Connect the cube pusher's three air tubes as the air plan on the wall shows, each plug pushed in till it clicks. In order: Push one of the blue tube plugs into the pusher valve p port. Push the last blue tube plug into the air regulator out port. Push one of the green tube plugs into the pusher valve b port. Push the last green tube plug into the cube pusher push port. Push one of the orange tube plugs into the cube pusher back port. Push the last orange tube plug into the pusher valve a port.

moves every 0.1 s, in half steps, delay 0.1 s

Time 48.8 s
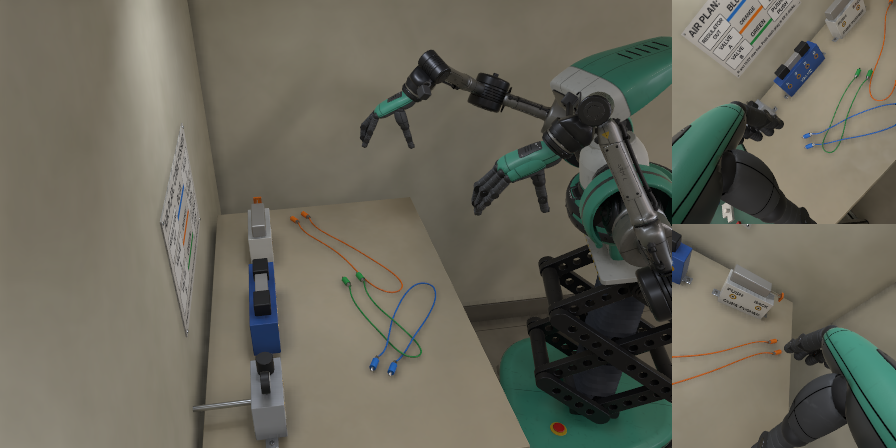C533 R527662593500600500401500517096t515488623i521606624m504606625r487607622l472604602e602650647 L576641480500600500599500485096t515512623i521394624m504394625r487393622l472396602e636660442

hold
B502502502
B506506507
L498500498 B512513513
B517519520
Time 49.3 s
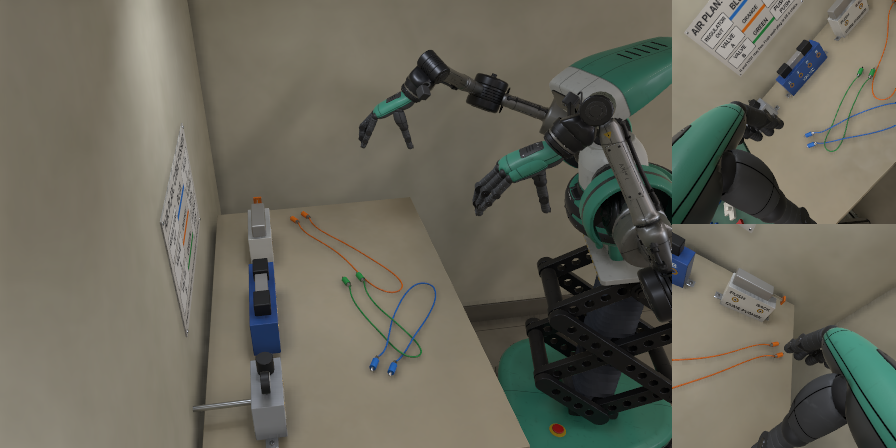C533 R526661590500600500401500515096t515488623i521606624m504606625r487607622l472604602e600650645 L576640477500600500599500486096t515512623i521394624m504394625r487393622l472396602e636660441

B523525526
B527531531
B531536535
B533539539
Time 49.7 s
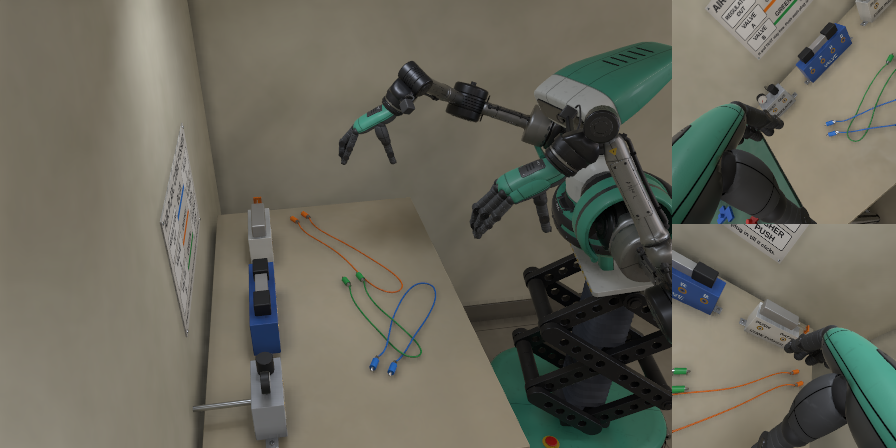C533 R512662567500600500400500507096t515488623i521606624m504606625r487607622l472604602e584650630 L571640459500600500600500494096t515512623i521394624m504394625r487393622l472396602e635660429

B536541542
B537542543
B537542544
R502498501 B536542543
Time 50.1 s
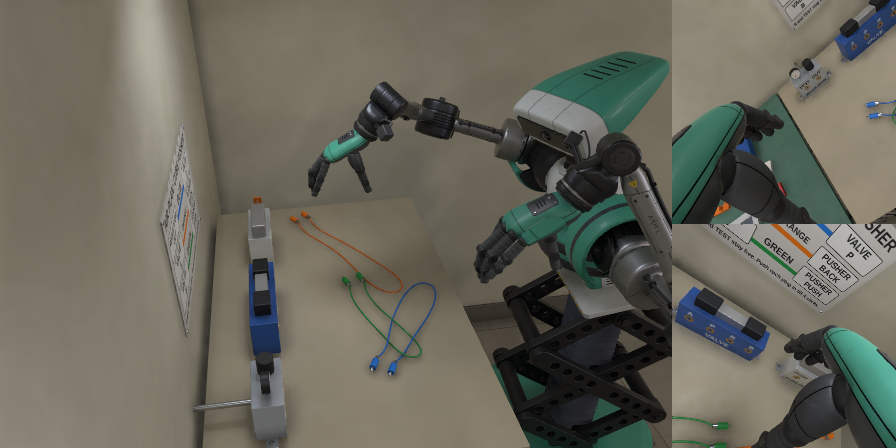C533 R495662530500600500400500495096t515488623i521606624m504606625r487607622l472604602e560650603 L567641431500600500600500507096t515512623i521394624m504394625r487393622l472396602e634660410

B535540540
B532537537
B528532533
B524527528
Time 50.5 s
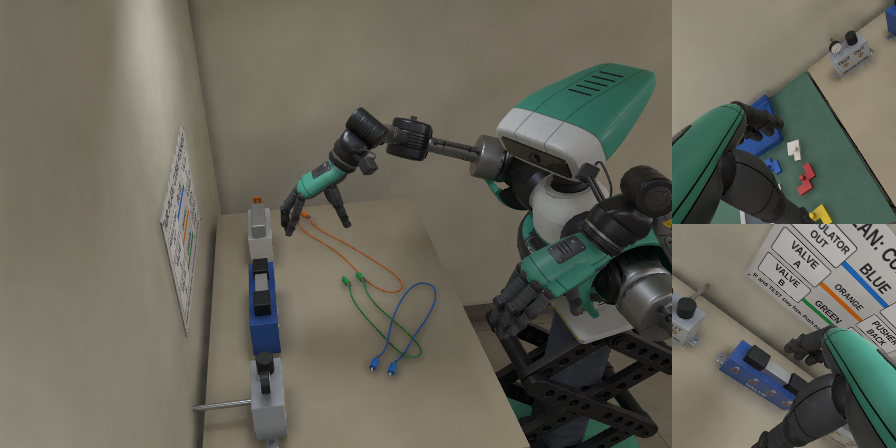C533 R484662494500600500401500483096t515488623i521606624m504606625r487607622l472604602e539650574 L567641404500600500598500518096t515512623i521394624m504394625r487393622l472396602e636660391

B520521522
B514515516
B508509509
hold
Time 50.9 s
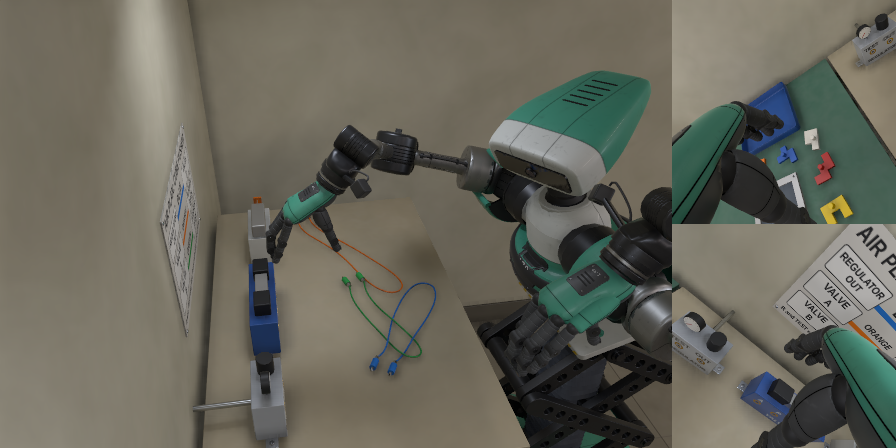C533 R480662475500600501403500477096t515488623i521606624m504606625r487607622l472604602e528650554 L568641390500600500597500524096t515512623i521394624m504394625r487393622l472396602e639660379

hold
hold
hold
hold
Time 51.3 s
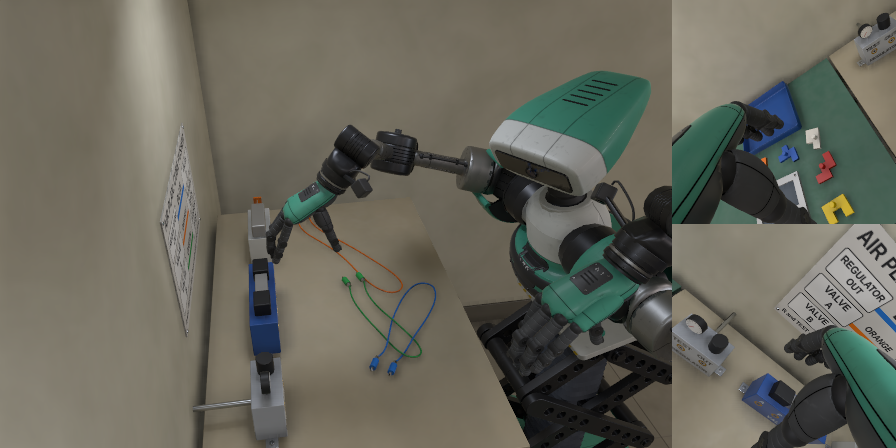C533 R480661476500600500403500477096t515488623i521606624m504606625r487607622l472604602e528650554 L569640390500600500597500524096t515512623i521394624m504394625r487393622l472396602e639660379

hold
hold
hold
E493502
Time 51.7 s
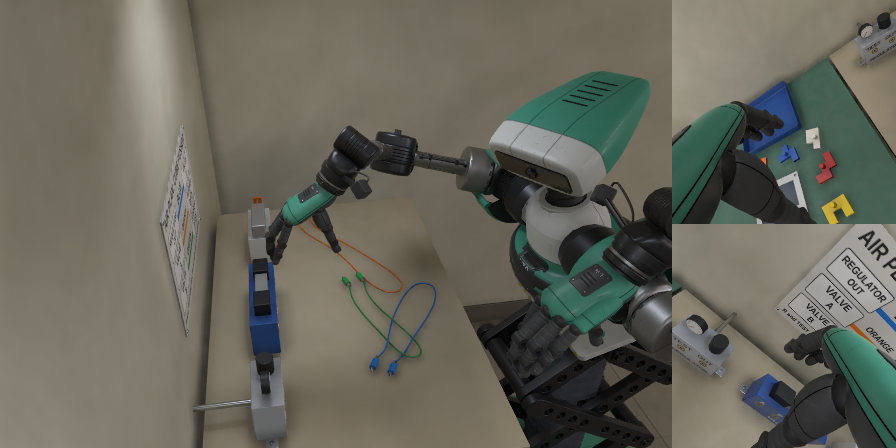C533 R480662476500600500403500477096t515488623i521606624m504606625r487607622l472604602e528650554 L569640390500600500597500524096t515512623i521394624m504394625r487393622l472396602e639660379

E472510
E439521
E406533
E383541
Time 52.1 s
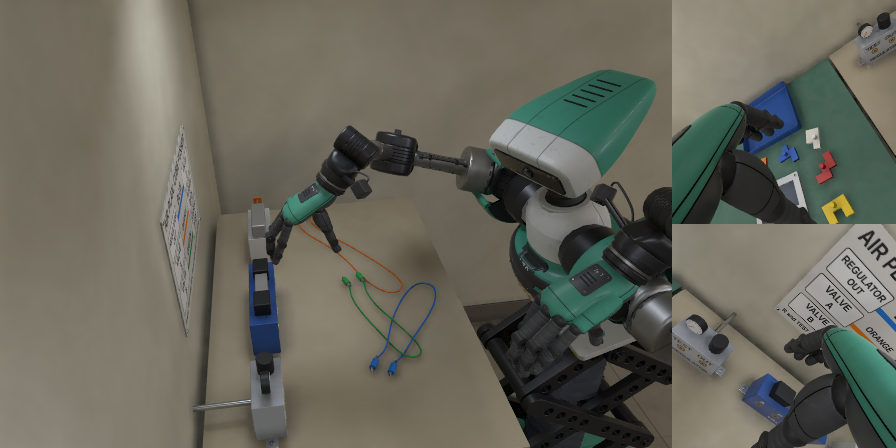C533 R480662476500600500403500477096t515488623i521606624m504606625r487607622l472604602e528650554 L568641390500600500597500524096t515512623i521394624m504394625r487393622l472396602e639660379

E375543
E386540
E412530
hold
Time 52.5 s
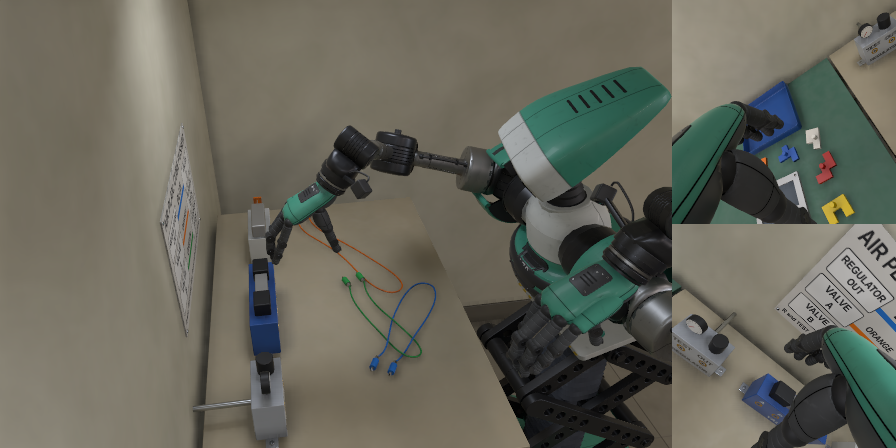C533 R480662476500600500403500477096t515488623i521606624m504606625r487607622l472604602e528650554 L568640390500600500597500524096t515512623i521394624m504394625r487393622l472396602e639660379

hold
hold
hold
hold
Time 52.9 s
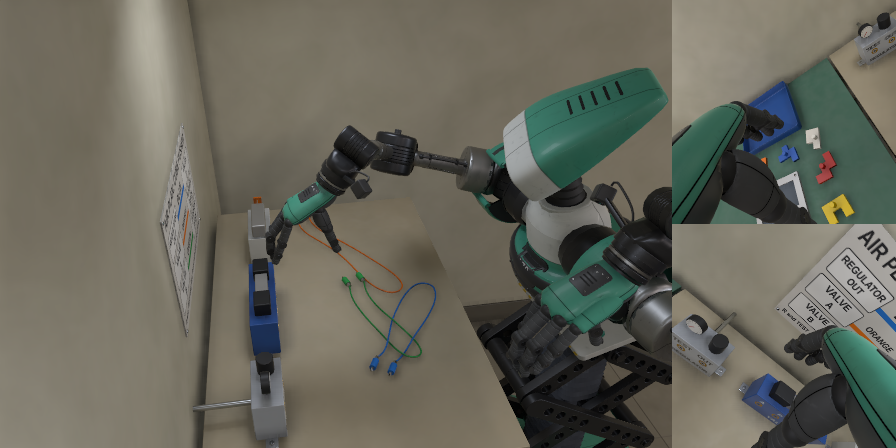C533 R480662476500600500403500477096t515488623i521606624m504606625r487607622l472604602e528650554 L568640390500600500597500524096t515512623i521394624m504394625r487393622l472396602e639660379

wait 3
Ri499500500m500490500r500497501
Ri497500500m500466493r500476499l501488505
Ri495500500m501445471r501442481l505457504
Ri495500500m502450457r502439455l507437481
Rm502472461r503460449l506449455
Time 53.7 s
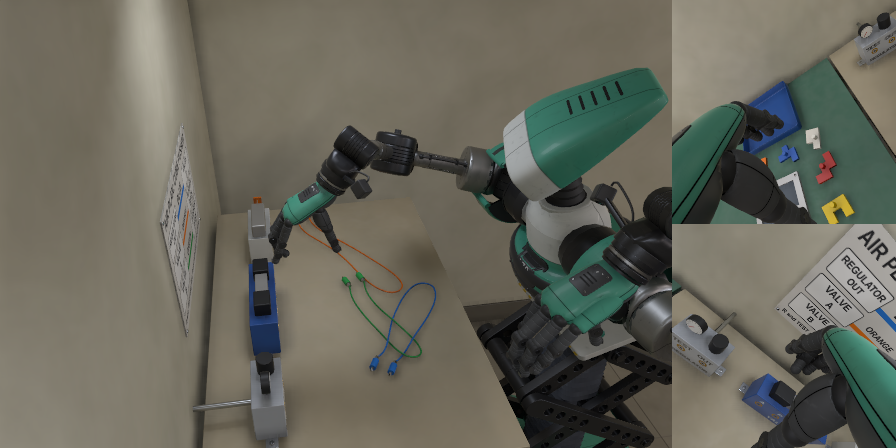C533 R480662476500600500403500477086t515488623i518605624m504572617r487579620l473589608e528650554 L568640390500600500597500524096t515512623i521394624m504394625r487393622l472396602e639660379

Rm501491479l502477457
Rm501498492r501499487
Rm500499494l501500495
Rr500501496l501500496
